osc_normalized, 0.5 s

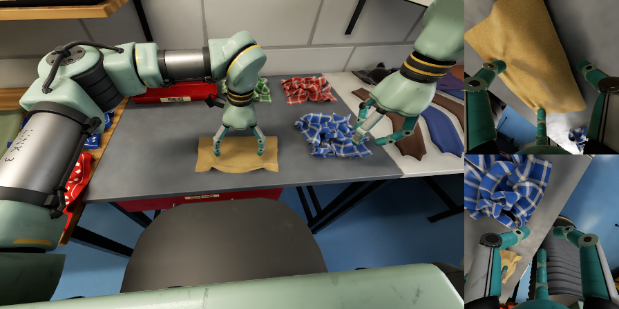R 368 -355 909, 0 0 -100, -100 7 0, 44, tips 0 -30 146, 26 15 147, -26 15 147. L 449 -56 821, 0 0 -100, 100 -6 0, 124, tips 0 70 146, 61 -35 147, -60 -35 147. Base. Head -5 51. Camera 100 -8 1208, 62 -5 -78, -8 -100 0

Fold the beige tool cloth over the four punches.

[0.000, 0.000, 0.000, 0.000, 0.000, 0.000, 0.38, 0.000, 0.000, 0.000, 0.000, 0.000, 0.000, 0.000, 0.000, 0.000, -0.006, 0.004, -0.038, 0.000, 0.000, 0.000, -0.85, 0.000, 0.017, -0.001, 0.011, -0.004, 0.000, -0.018, -0.004, 0.000, 0.000, 0.000, 0.000, 0.000, 0.000]
